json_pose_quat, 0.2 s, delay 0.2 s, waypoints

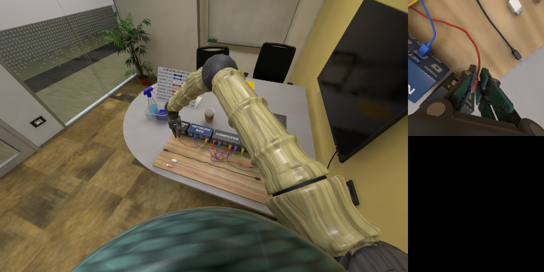R 866 70 95, 1 0 -100, -4 100 0, 11. Camera 128 -12 889, 65 -10 -75, -15 -99 0
{"arm": {"position": [0.866, 0.070, 0.095], "rotation": [0.004, -0.019, 1.000, 0.000], "gripper": 0.011}}

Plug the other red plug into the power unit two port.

{"arm": {"position": [0.869, 0.056, 0.084], "rotation": [0.000, 0.201, 0.980, 0.000], "gripper": 0.000}}
